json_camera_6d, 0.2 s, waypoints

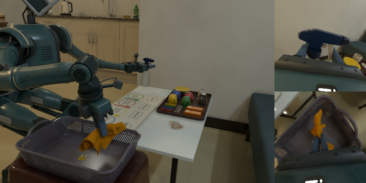R -108 123 713, 16 87 47, 67 26 -70, 6. L 102 -202 1767, 77 -17 62, 64 30 -71, 66. Base. Camera 543, 4 -95 -31
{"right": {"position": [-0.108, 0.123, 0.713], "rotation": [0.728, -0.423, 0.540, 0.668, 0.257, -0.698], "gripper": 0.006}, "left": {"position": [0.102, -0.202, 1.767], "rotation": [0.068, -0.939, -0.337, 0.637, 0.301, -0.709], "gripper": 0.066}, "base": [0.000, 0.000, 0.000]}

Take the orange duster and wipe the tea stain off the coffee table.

{"right": {"position": [-0.108, 0.123, 0.713], "rotation": [0.727, -0.424, 0.540, 0.669, 0.258, -0.697], "gripper": 0.005}, "left": {"position": [0.102, -0.188, 1.761], "rotation": [0.075, -0.934, -0.350, 0.675, 0.305, -0.671], "gripper": 0.063}, "base": [0.000, 0.000, 0.000]}
